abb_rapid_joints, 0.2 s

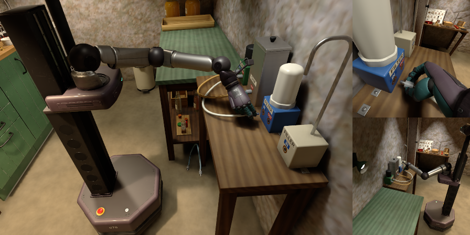R joints -39 106 -99 76 -91 -51 -109, 725 -102 848, 50 0 -87, 0 -100 0, 15, tips 15 31 124, 23 60 125, 6 61 125, -10 43 56, -22 42 51. Torso joints 680. Base. Camera 434 -797 1402, -3 78 -62, 100 -2 -7
MoveAbsJ [-39.1,106.4,-98.5,76.2,-91.3,-51.3,-109.0], vmax, fine, tool0;
g_MoveTo 14.5;
Set_thumb [15.4,31.3,124.2];
Set_index [23.4,60.4,125.3];
Set_middle [5.7,61.3,125.0];
Set_ring [-9.8,43.2,55.7];
Set_little [-21.7,41.6,51.3];
Set_torso [679.7];
Set_base [0.0,0.0,0.0];

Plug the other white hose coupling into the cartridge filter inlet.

MoveAbsJ [-38.6,106.0,-98.7,75.2,-91.7,-51.8,-109.1], vmax, fine, tool0;
g_MoveTo 0.1;
Set_thumb [15.4,63.1,110.3];
Set_index [20.8,42.9,118.5];
Set_middle [5.3,47.9,118.6];
Set_ring [-10.0,42.7,55.9];
Set_little [-21.1,40.7,52.1];
